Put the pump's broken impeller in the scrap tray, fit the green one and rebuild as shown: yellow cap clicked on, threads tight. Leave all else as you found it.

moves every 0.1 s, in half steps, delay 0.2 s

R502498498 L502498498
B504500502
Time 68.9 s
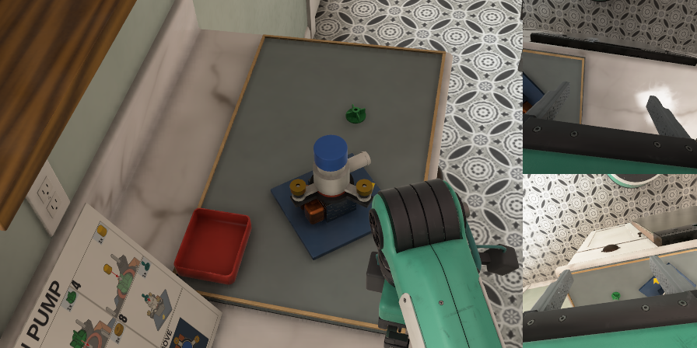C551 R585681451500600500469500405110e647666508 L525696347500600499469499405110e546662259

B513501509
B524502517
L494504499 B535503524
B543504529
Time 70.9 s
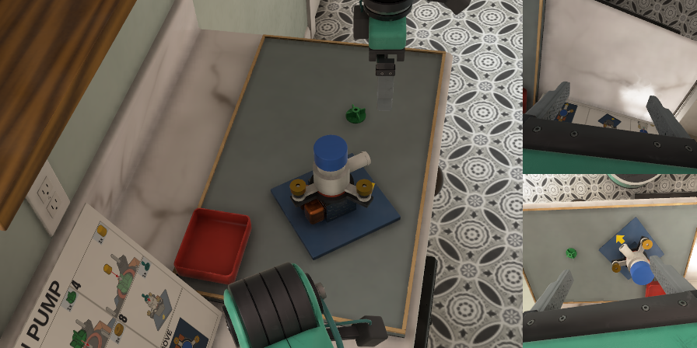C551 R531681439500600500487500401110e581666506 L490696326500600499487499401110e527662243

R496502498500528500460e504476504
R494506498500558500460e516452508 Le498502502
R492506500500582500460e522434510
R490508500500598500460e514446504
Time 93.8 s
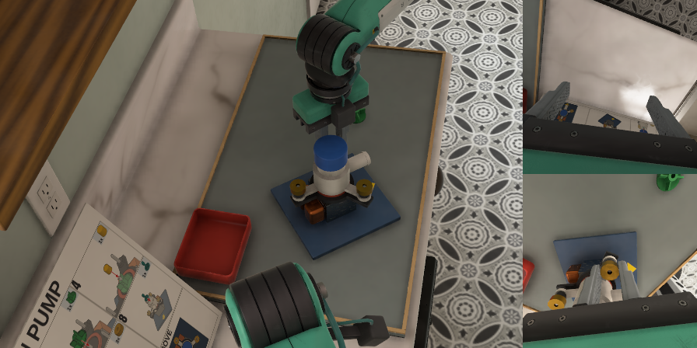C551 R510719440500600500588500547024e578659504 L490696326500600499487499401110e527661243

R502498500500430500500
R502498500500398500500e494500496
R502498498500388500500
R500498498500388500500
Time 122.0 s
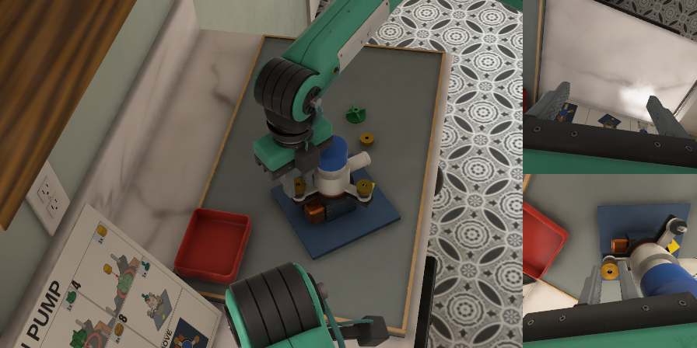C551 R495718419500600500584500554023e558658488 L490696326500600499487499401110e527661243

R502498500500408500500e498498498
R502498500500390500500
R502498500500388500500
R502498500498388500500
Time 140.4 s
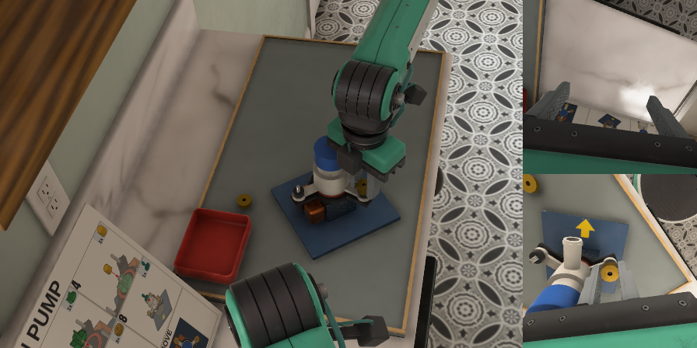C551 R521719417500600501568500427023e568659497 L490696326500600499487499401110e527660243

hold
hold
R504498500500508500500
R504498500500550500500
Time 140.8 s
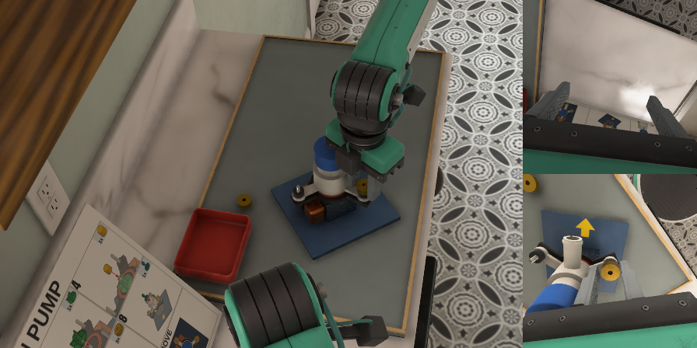C551 R520719417500600501568500427030e567659497 L490696326500600499487499401110e527660243

R502498500500594500500e498498498
R502498500500614500500
R502498500500620500500
R502498500500620500500e500498500
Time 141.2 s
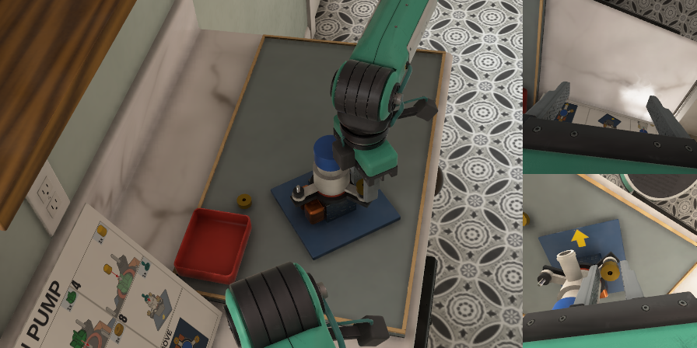C551 R521719417500600500505500400030e568659497 L490696326500600499487499401110e527660243

R502498500500620500500
R502498498500618500500
R502498500502620500500e498498500
R502498500502620500500
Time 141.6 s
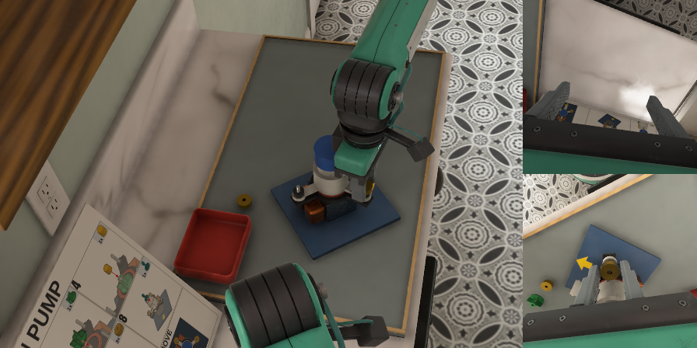C551 R521719417500600500433500426030e568659497 L490696326500600499487499401110e527661243

R502498498500620500500
R502500500500620500500e500500500
R502498500500620500500
R502498500500620500500
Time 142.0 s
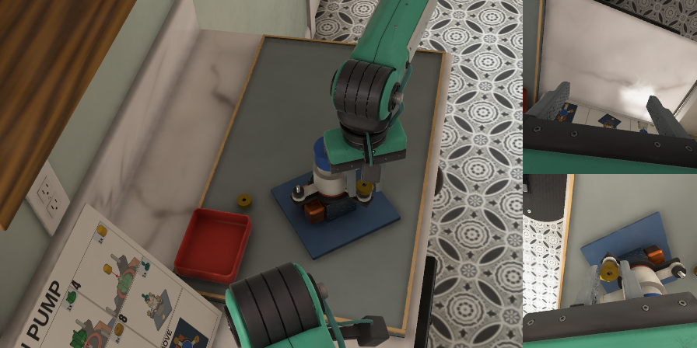C551 R521719417500600500400500507030e568658497 L490696326500600499487499401110e527661243

R504498500502618500500e498498500
R504500500502618500500
R502500498500618500500
R502500500500620500500e500498500
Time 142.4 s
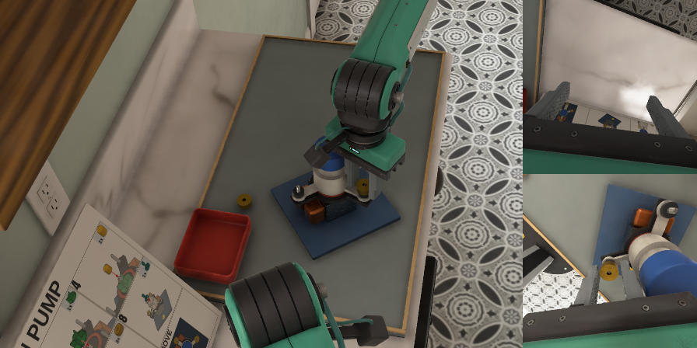C551 R521719417500600500443500582030e568658497 L490696326500600499487499401110e527660243

R502496500502620500500
R502496500502618500500
R502496498500614500500
R502500500500590500500e496496496
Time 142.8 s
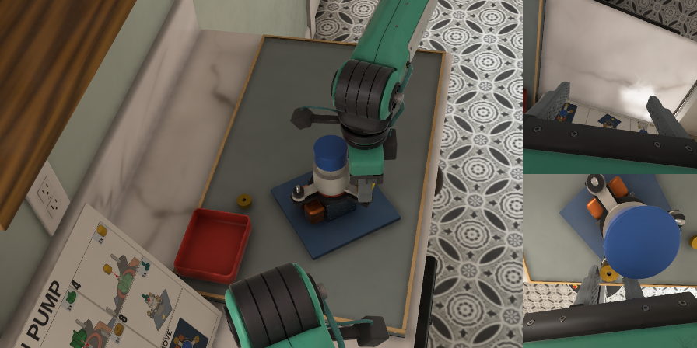C551 R521719417500600500528500596030e568658497 L490696326500600499487499401110e527661243

R502500500500562500470
R502498500500532500500
hold
hold
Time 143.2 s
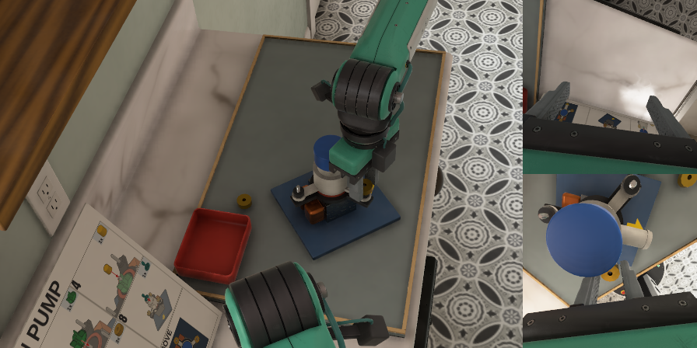C551 R521719417500600500571500571023e568657497 L490696326500600499487499401110e527660243

R502498500500492500500
R502498500500452500500
R502498500500410500500
R502498500500390500500
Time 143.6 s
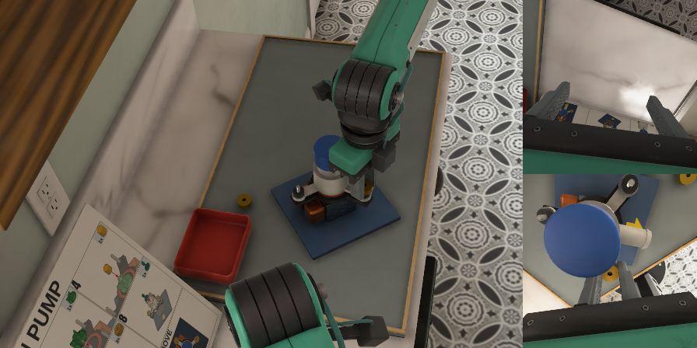C551 R521719417500600500560500580023e568657497 L490696326500600499487499401110e527660243

R502498500500388502500e498500498
R502498500500388502500
R502498500500386500500
R502498500498386500500e500500500
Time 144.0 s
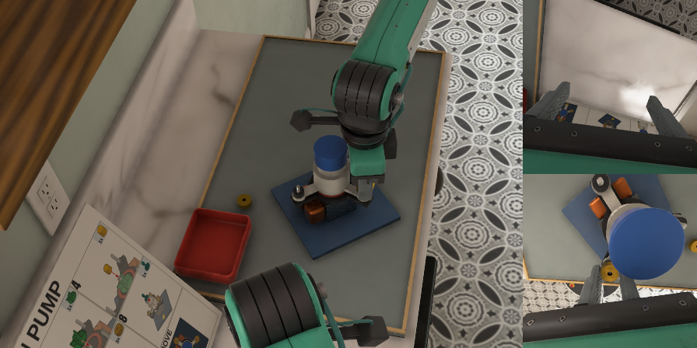C551 R521719417500600500470500596023e568658497 L490696326500600499487499401110e527660243

R502498500498388500500
R502498500498388500500
R502498500498388500500e498502498
R502498500498386500500
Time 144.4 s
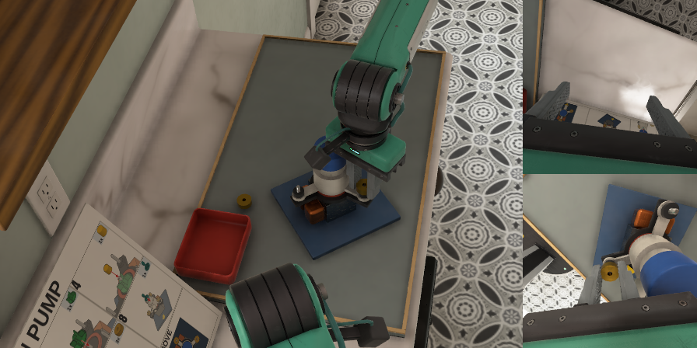C551 R521719417500600500414500551023e568658497 L490696326500600499487499401110e527661243

R502498502498386500500
R502498502498388500500e498498496
R502498502500388500500
R500498500500386500500
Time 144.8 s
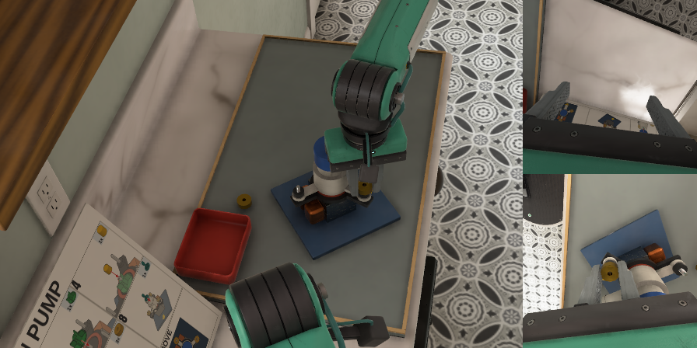C551 R521719417500600500405500468023e568658497 L490696326500600499487499401110e527661243

R500498500500386500500
R500498500498388500500
R500498500498388500500e498500498
R500496500498386500500
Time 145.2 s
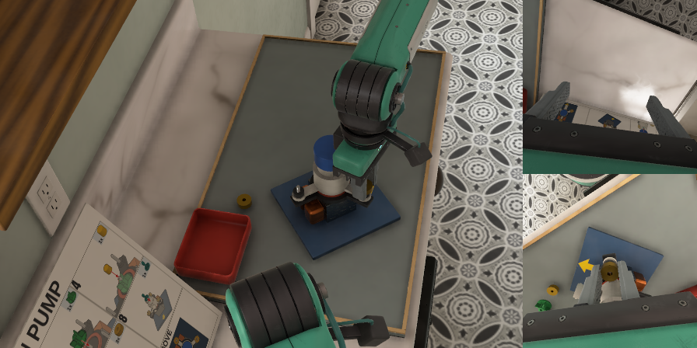C551 R521719417501600500471500404023e568659497 L490696326500600499487499401110e527661243

R500496500498386500500
R500496500498388500500e498500498
R500496500498396500500
R500496500498434500500
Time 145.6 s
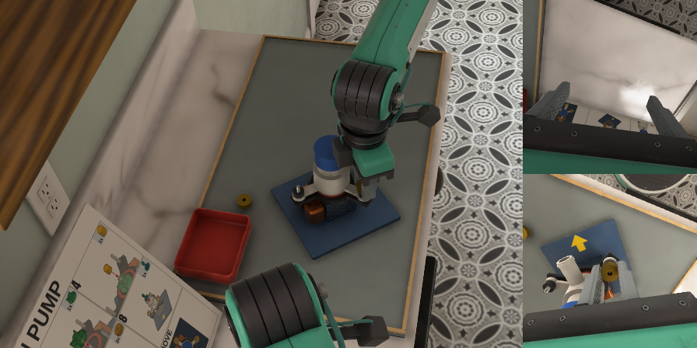C551 R521719417501600501552500415023e567659497 L490696326500600499487499401110e527660243

R500498500498476500500
hold
hold
R500498500498500500510
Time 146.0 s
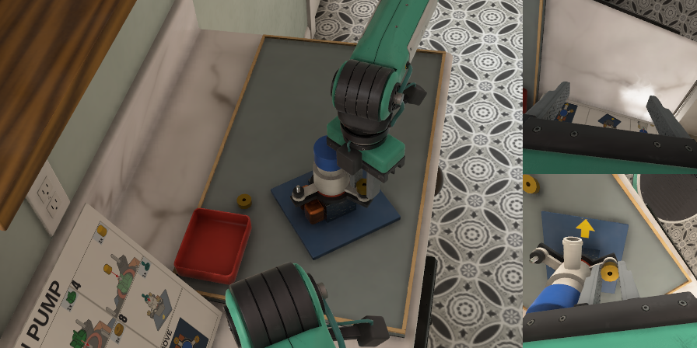C551 R521719417501600501568500427023e567659497 L490696326500600499487499401110e527660243

R500498500498500500507
R502498498500510500500
R504498498500552500500
R504498498500594500500e498498498
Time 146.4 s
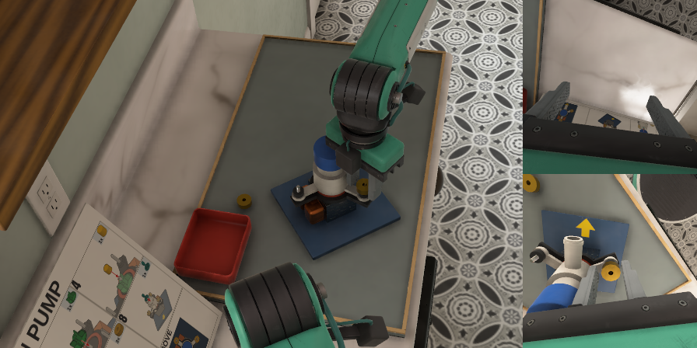C551 R521719417501600500566500425030e568659497 L490696326500600499487499401110e527660243

R502498500500614500500
R502498500500618500500
R502498500500620500500e500496500
R502498500502620500500
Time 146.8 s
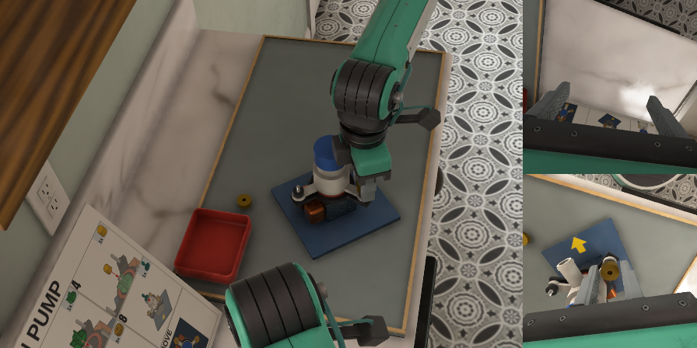C551 R521719417500600500494500400030e568659497 L490696326500600499487499401110e527660243

R502498498502620500500
R502498498500620500500
R502498500500620500500e500494500
R502498500500620500500
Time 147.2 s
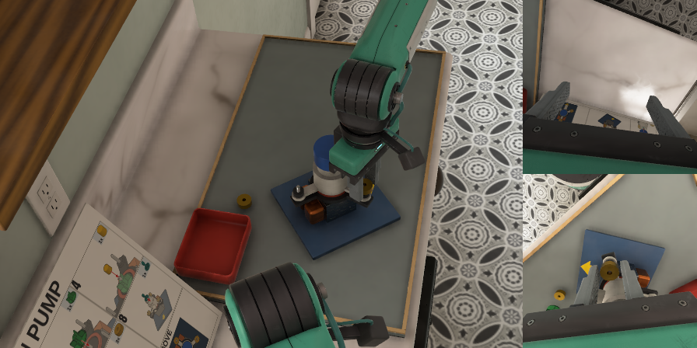C551 R521719417500600500418500443030e568659497 L490696326500600499487499401110e527660243

R502498500500620500500
R502498500500618500500
R504498500502618500500e496498496
R504498500502620500500
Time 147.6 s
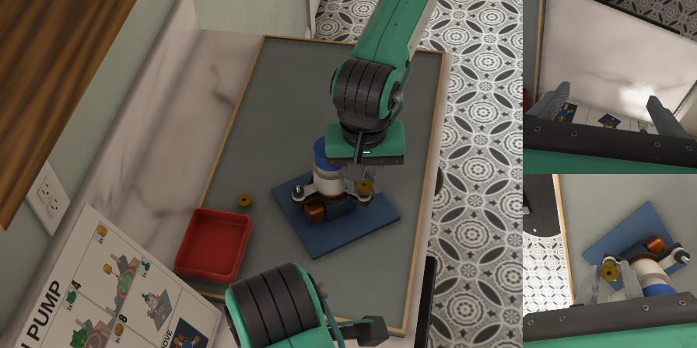C551 R520719417500600499404500529030e568658497 L490696326500600499487499401110e527661243

R502498500500620500500
R502500500500620500500e498498498
R502500500502620500500
R502498498502618500500
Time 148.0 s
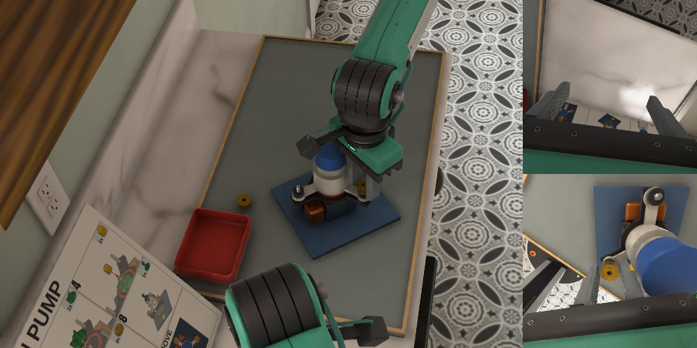C551 R521719417500600500473500596030e568658497 L490696326500600499487499401110e527661243

R502498498500618500500
R502498500500614500500e498498498
R502498500500590500500
R502498500502560500470
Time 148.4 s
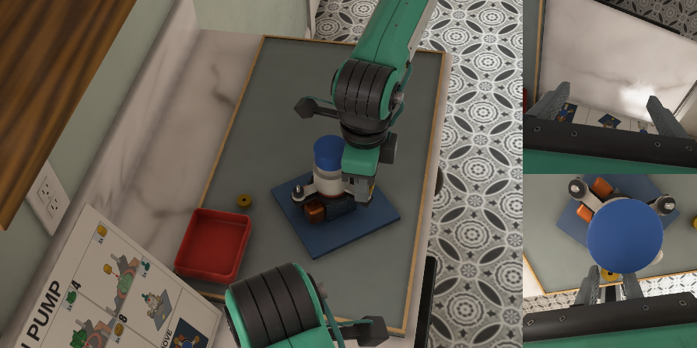C551 R521719417500600500548500588030e568658497 L490696326500600499487499401110e527660243

R502498500502532500500
hold
hold
R502498500500492500500
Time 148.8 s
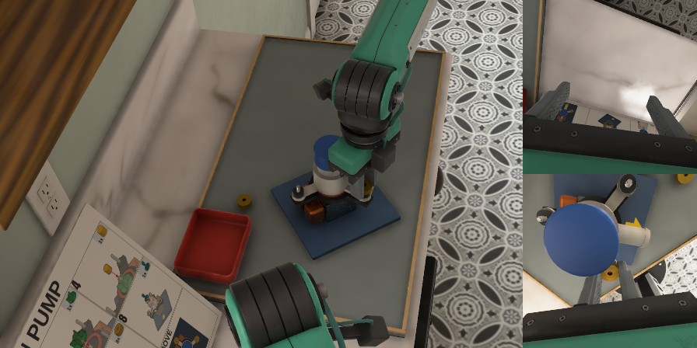C551 R521719417500600500571500570023e568657497 L490696326500600499487499401110e527660243

R502498500500452500500
R502498500500410500500e498496498
R502498500498390500500
R502498500498388500500
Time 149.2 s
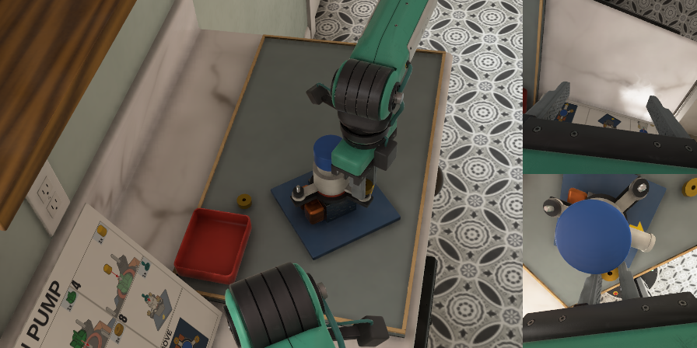C551 R521719417500600500543500590023e568657497 L490696326500600499487499401110e527661243

R502498500498388500500
R502498500498386500500e498500498
R502498500498386500500
R502498500498386500500
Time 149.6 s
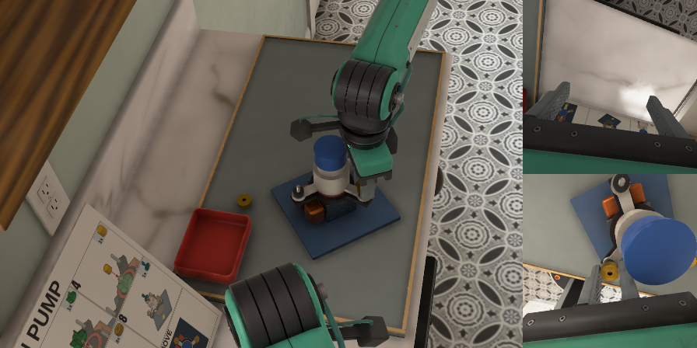C551 R521719417500600501461499592023e567658497 L490696326500600499487499401110e527661243

R502498500498388500500
R502498500498388500500e500500500
R502498500498388500500
R502498500498388500500
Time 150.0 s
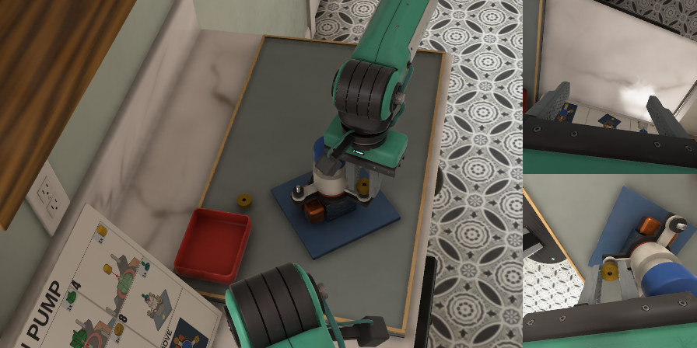C551 R521719417500600500405499531023e568658497 L490696326500600499487499401110e527660243

R502498502498386498500
R502498502500386500500e500498500
R500498502500388500500
R500498500500388500500
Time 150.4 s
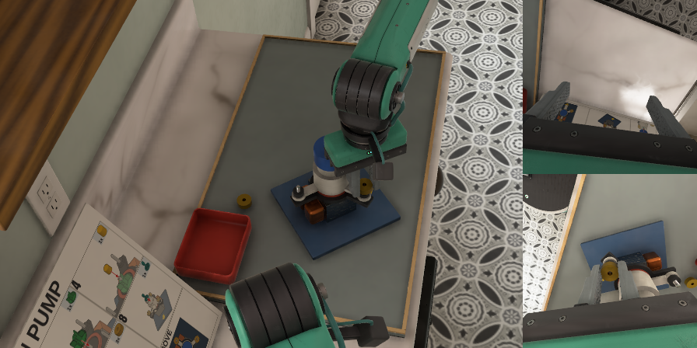C551 R521719417500600500420500440023e568658497 L490696326500600499487499401110e527661243

R500498500500388500500e496502498
R500498500500386500500
R500496500498386500500
R500496500498388500500e500498500
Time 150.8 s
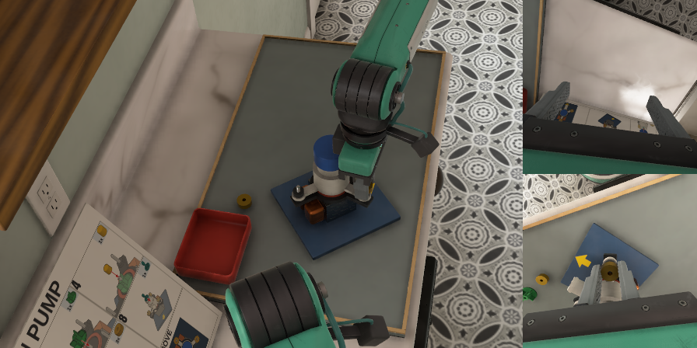C551 R521719417500600500482500402023e568659497 L490696326500600499487499401110e527660243

R500492500498388500500
R502490500500394502500
R502492500500434502500
R502496500500476500500
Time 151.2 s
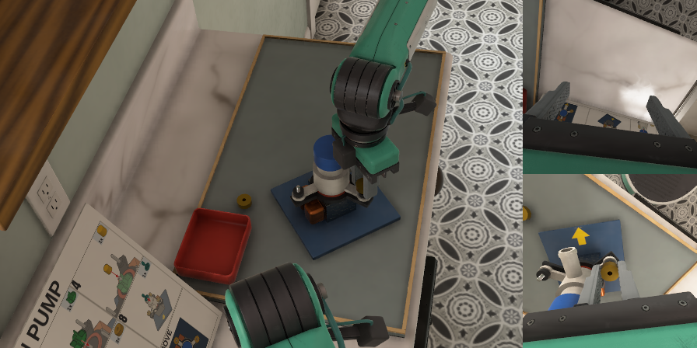C551 R521718417500600500565500424023e568659497 L490696326500600499487499401110e527661243

hold
hold
R502480498
R502462498
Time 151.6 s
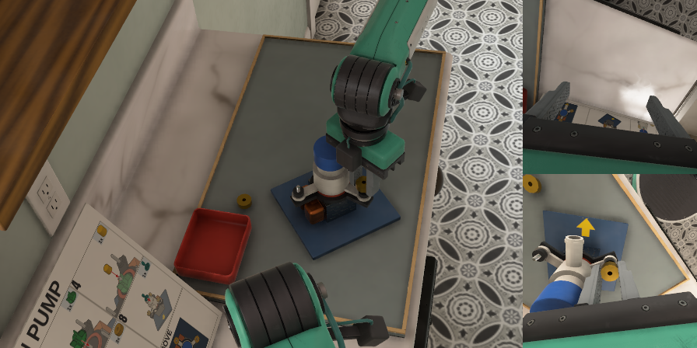C551 R521717417501600500568500427023e568659497 L490696326500600499487499401110e527661243

R502456496500502500500e494476492
R504462488500504500500
R509482460500504500500
R515510434500504500500
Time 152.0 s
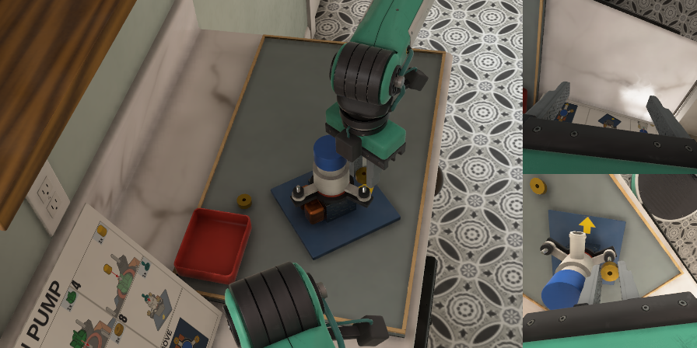C551 R521709415500600500567500425023e567654496 L490696326500600499487499401110e527660243

R517544420500506500500
R519572420500506500500
R517586428500506500500e449538445
R515588442500506500500
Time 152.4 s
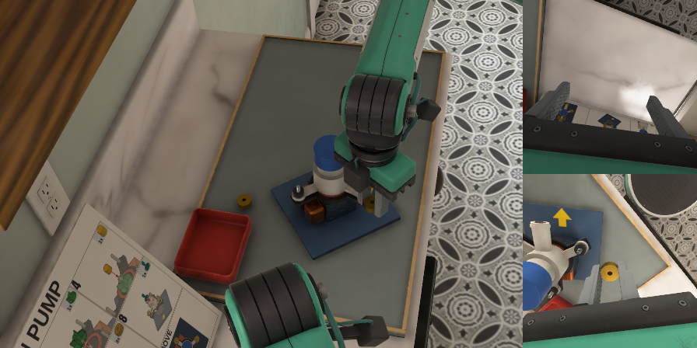C551 R523718400501600500564500423023e556658486 L490696326500600499487499401110e527661243

R511580464
R508568484498502502500
R504550496
R502532502
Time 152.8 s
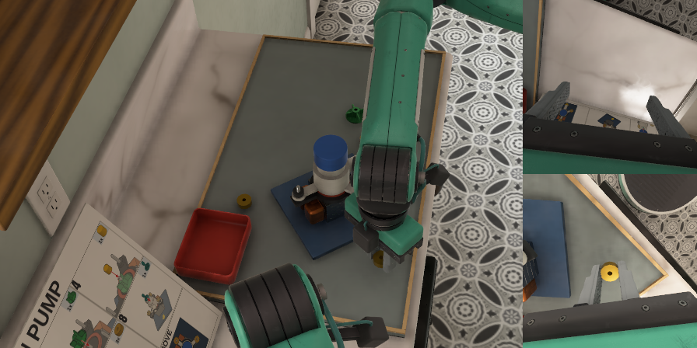C551 R525736391501600500562500421023e550667479 L490696326500600499487499401110e527661243

R502516502
R502504502500500500510
R502498500500500500508
hold
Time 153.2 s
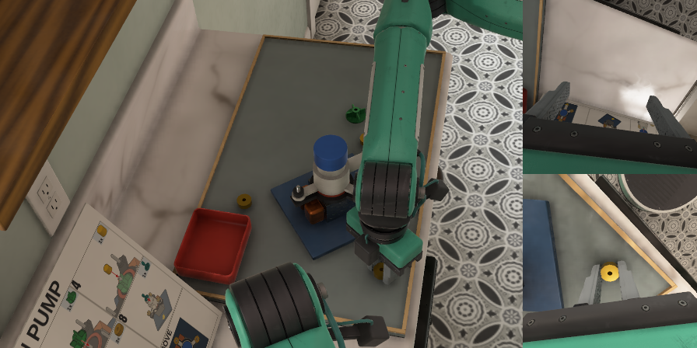C551 R525741391500600500562500421029e550670479 L490696326500600499487499401110e527661243

hold
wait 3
R502478500
R502456504
R498432514500502500500
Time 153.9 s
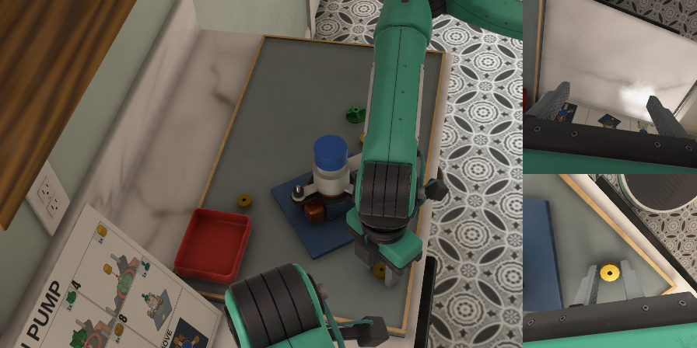C551 R525740391500600500562500421031e550669479 L490696326500600499487499401110e527661243

R496414528500506500495
R493404542500506500500e526448532
R491406556500506500500e537446539
R487422570500506500500
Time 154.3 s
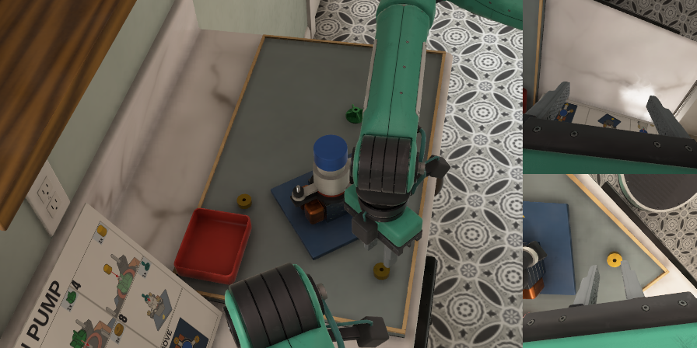C551 R524725395500600500559500420026e554660484 L490696326500600499487500401110e527661243

R487442580500506500500
R487466574
R489486558502504500500
R494506532
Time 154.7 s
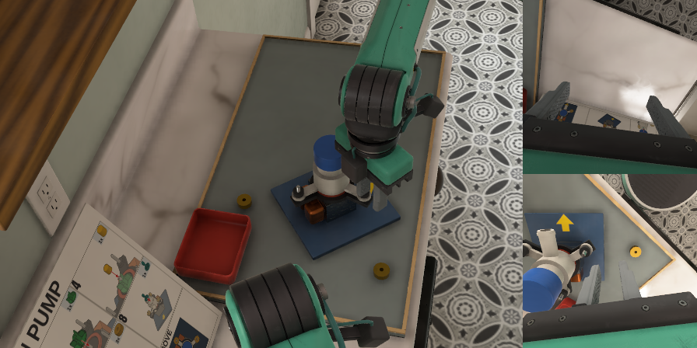C551 R522709411500600499556500417026e566654495 L490696326500600499487499401110e527661243

R500516510
R502512502
hold
hold
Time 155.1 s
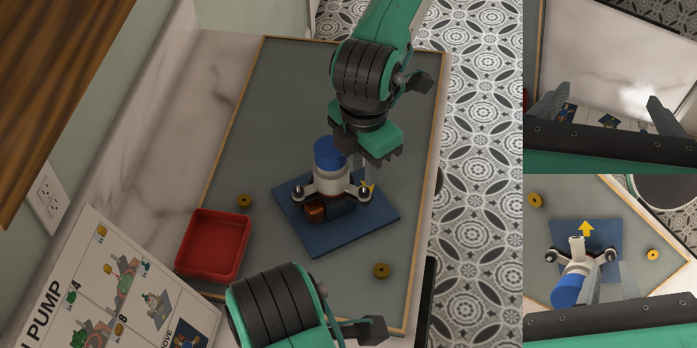C551 R520711417500600500555500416026e568655497 L490696326500600499487499401110e527661243

hold
R502514498
R502530498
R504538498
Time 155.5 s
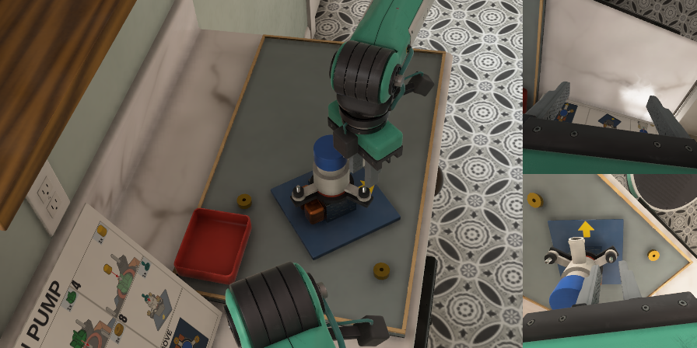C551 R520712417500600500555500416026e568656497 L490696326500600499487499401110e527661243

R504536498
R504528500
R502518500
R502508498
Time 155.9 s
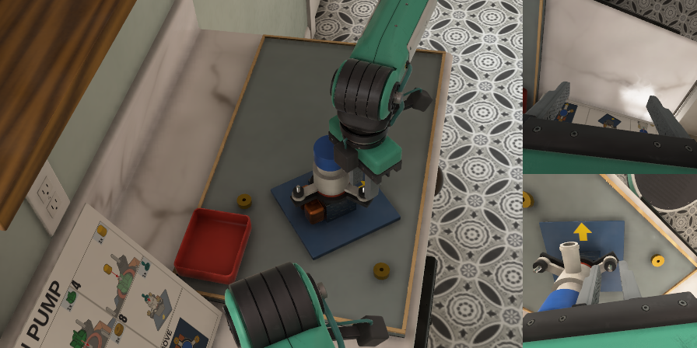C551 R521720417500600501555500416026e567660497 L490696326500600499487499401110e527661243

R502502498498500500474
hold
hold
hold
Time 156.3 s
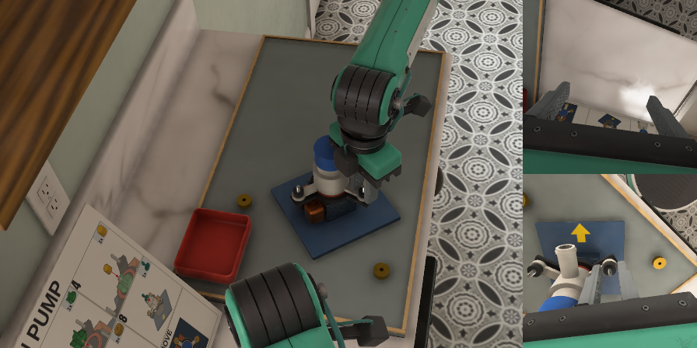C551 R521721417500600500555500416017e568660497 L490696326500600499487499401110e527661243

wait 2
R502480500
R502460500500502500500e500476500
R502446500500512500500
R502444496502522500500
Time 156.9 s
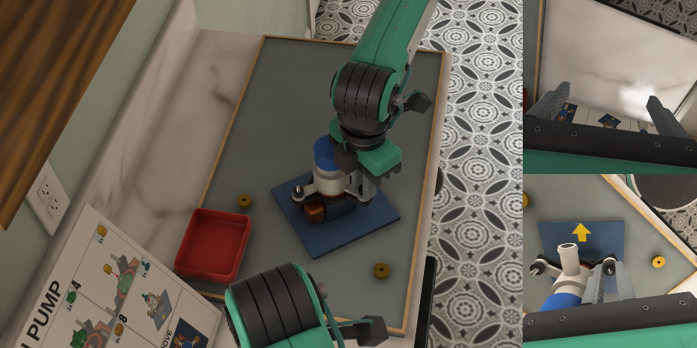C551 R520717417500600499555499416016e568658497 L490696326500600499487499401110e527661243

R500460482502526500500
R497484464500526500500
R495508444500528500500
R493528428500534500500
